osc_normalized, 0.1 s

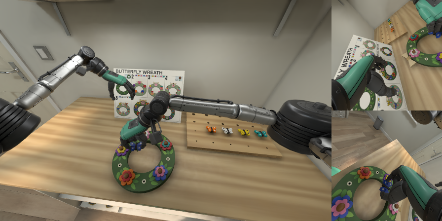R 385 135 105, 4 0 -100, -15 99 0, 19, tips 15 23 124, 15 69 125, 6 45 63, -10 42 56, -22 42 51. L 620 251 177, 0 0 -100, -14 99 0, 78, tips 15 0 124, 21 -93 125, 4 -93 125, -12 -93 122, -27 -91 108. Base. Head 3 32. Camera 147 5 482, 78 4 -63, 5 -100 -1

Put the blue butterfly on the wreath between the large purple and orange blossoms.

[-0.071, 0.115, -0.038, 0.003, -0.008, 0.010, 0.93, 0.000, 0.000, 0.000, 0.000, 0.000, 0.000, 0.000, 0.000, 0.000, 0.000, 0.000, 0.000, 0.000, 0.000, 0.000, 0.000, 0.000, 0.000, 0.000, 0.000, 0.000, -0.62, 0.000, 0.000, 0.000, 0.000, 0.000, 0.000, 0.000, 0.000, 0.000, 0.000, 0.000, 0.000, 0.000, 0.000, 0.000, 0.000, 0.000, 0.000, 0.000, 0.000]
